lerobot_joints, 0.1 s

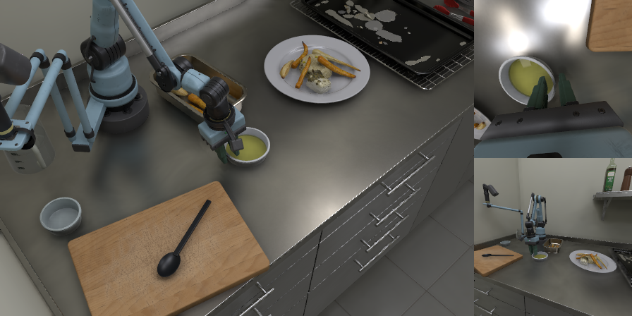R joints 31 19 143 7 88 -161, 308 -151 33, 10 9 -99, -76 -64 -14, 25. Camera 404 -938 942, -6 65 -76, 100 8 -1
{"j1.pos": 30.9, "j2.pos": 19.4, "j3.pos": 143.3, "j4.pos": 7.5, "j5.pos": 87.6, "j6.pos": -161.1, "grip.pos": 27}

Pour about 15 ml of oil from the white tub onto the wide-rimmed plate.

{"j1.pos": 30.9, "j2.pos": 20.4, "j3.pos": 144.4, "j4.pos": 7.5, "j5.pos": 87.6, "j6.pos": -161.1, "grip.pos": 27}
